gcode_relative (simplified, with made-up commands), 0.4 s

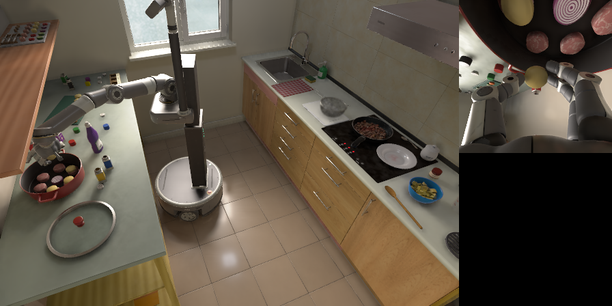R 631 511 129, 43 -40 -81, 65 76 -3, 44, tips 0 -33 176, 30 28 177, 0 34 178, -30 101 173. Base. Camera -294 1589 1122, -3 -73 -68, -100 4 0

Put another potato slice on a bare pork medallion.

G91 G1 X0.5 Y-0.5 Z-5.4 A1.8 B2.3 C-0.4 S29.0
